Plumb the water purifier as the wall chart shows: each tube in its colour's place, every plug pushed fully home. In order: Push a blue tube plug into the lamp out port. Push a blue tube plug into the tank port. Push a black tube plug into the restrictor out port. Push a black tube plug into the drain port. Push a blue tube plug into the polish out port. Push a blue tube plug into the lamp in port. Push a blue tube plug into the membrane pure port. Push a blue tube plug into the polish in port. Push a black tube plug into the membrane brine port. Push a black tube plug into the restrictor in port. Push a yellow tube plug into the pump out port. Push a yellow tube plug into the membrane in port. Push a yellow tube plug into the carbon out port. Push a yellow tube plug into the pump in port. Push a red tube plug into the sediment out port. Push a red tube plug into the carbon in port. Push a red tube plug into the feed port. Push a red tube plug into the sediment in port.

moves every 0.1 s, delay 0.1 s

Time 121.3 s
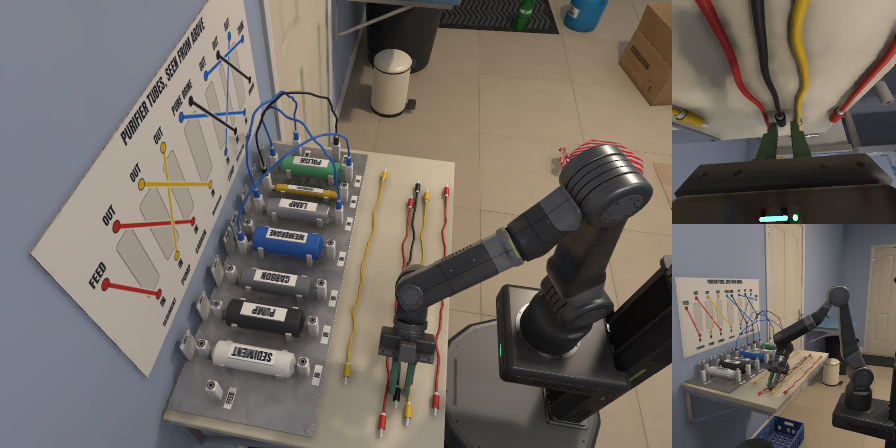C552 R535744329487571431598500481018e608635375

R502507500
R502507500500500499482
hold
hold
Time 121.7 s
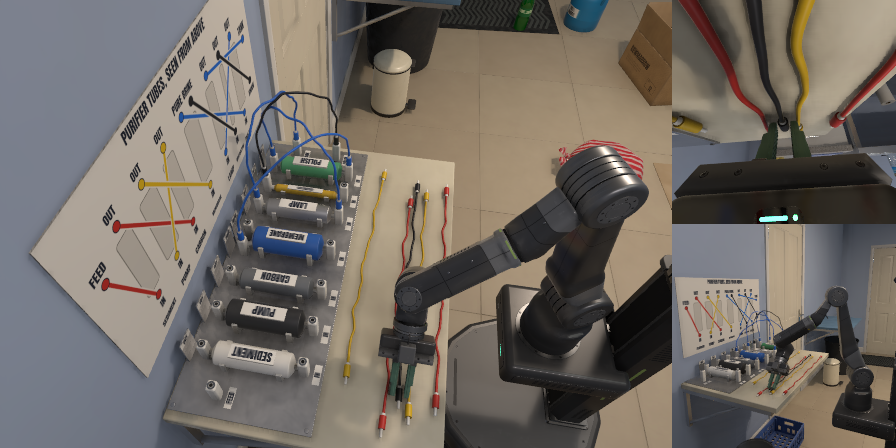C552 R535746329487571430598500481017e607635375

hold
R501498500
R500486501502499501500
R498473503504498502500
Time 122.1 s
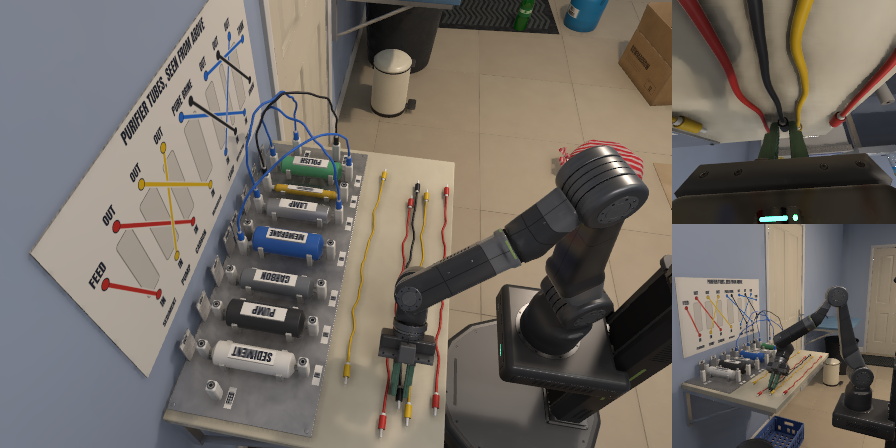C552 R535745329487571431598500481013e607635375

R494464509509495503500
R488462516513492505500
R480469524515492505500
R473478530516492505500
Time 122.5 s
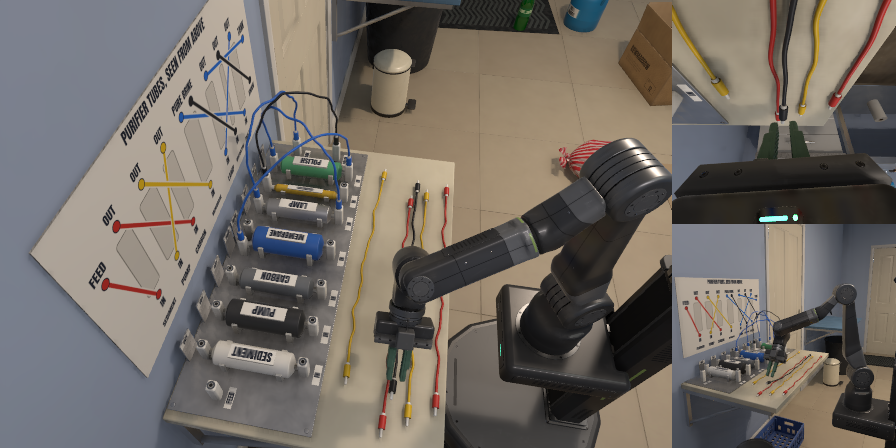C552 R531730334488580441599508491009e616633376

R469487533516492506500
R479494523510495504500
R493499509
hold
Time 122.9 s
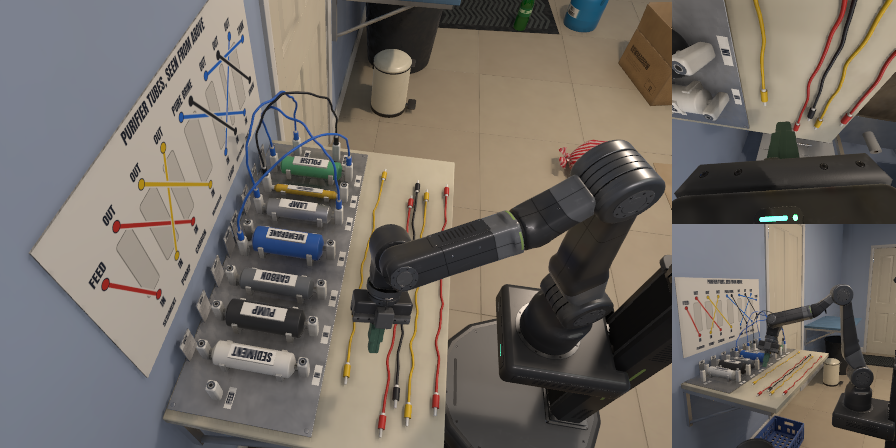C552 R521725345488589455599514502000e613633376

R501500500
R501499500500500500518
R506500495497501499500
R514501485493504497500
R521503477489506496500
